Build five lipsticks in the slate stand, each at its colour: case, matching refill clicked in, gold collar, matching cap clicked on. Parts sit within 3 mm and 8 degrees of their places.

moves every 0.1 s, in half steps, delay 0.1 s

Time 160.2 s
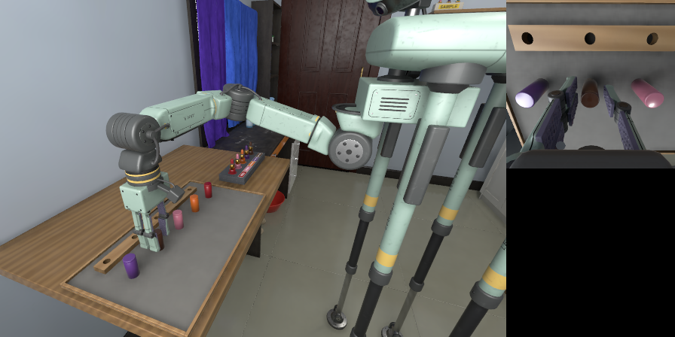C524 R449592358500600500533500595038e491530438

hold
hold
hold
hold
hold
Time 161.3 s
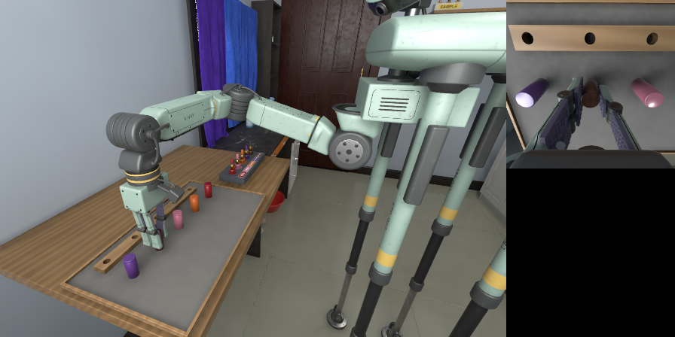C524 R449591358500600500533500595021e491530438

R502442502
R506426510
R518438543
R530460580
R537478600
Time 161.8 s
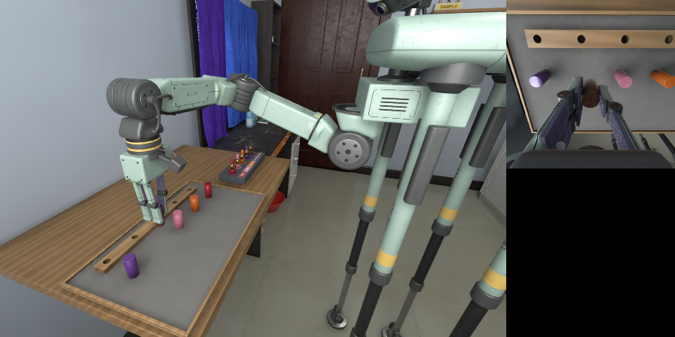C524 R453575367499600500533500595021e497523446

R541486602e558486589
R541490600
R541490602
R539490602
R541490604500500498500
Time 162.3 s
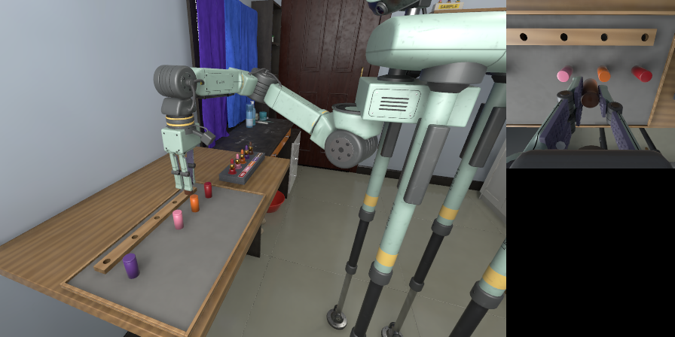C524 R463572395499600500533500595021e515521469

R541492600
R541492602
R539492600
R541492602
R539494600
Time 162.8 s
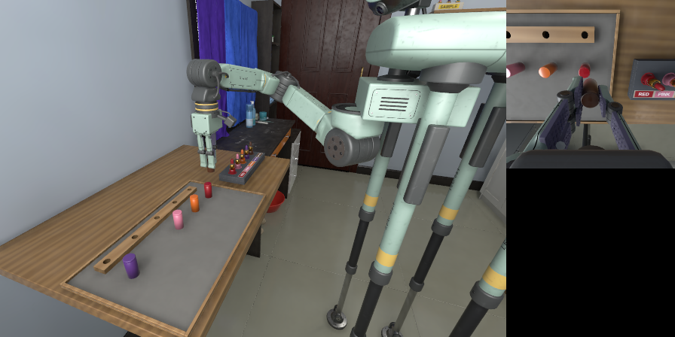C524 R473570419499600499533501595021e532524483

R539492602
R539492602e587508530
R539494600e597482519
R541494602e595488515
R539492600e581508514
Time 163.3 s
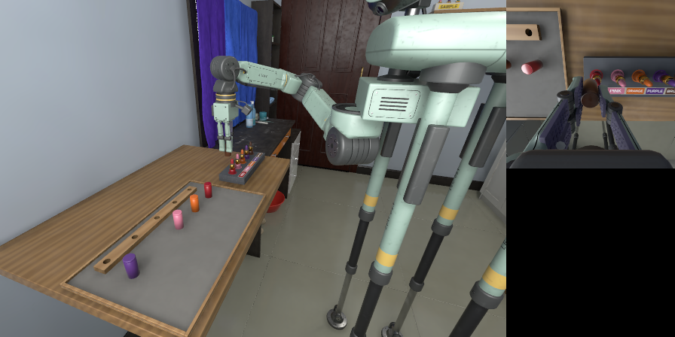C524 R485567450500600500533501595021e562526494

R539494600e578496504
R539494602e580484496
R541494602e572496497
R539498602e560512501
R537500598
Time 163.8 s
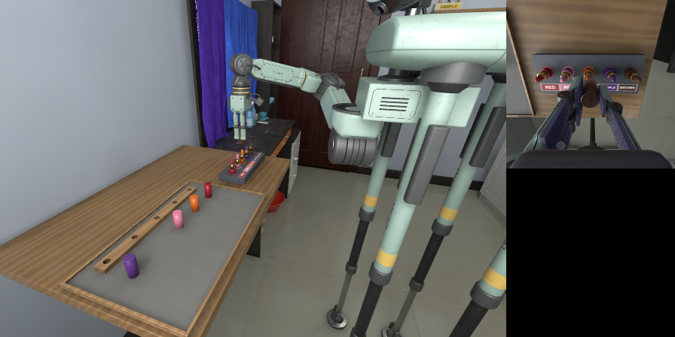C524 R495566475500600499532501595021e579526495

R536504590
R529512569
R518520547
R509522522
R502518506
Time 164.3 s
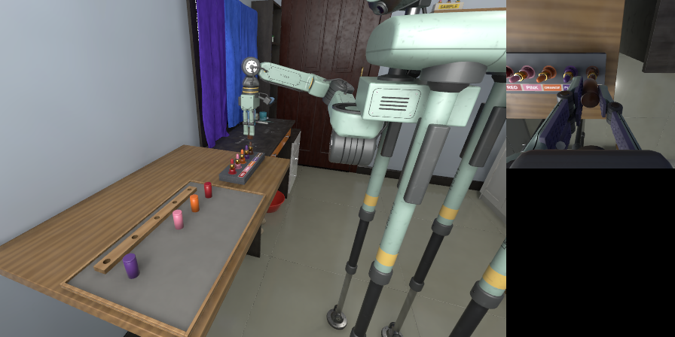C524 R502569494500600500533500595021e589532495

R500512500
hold
hold
hold
R500510500
R500522500
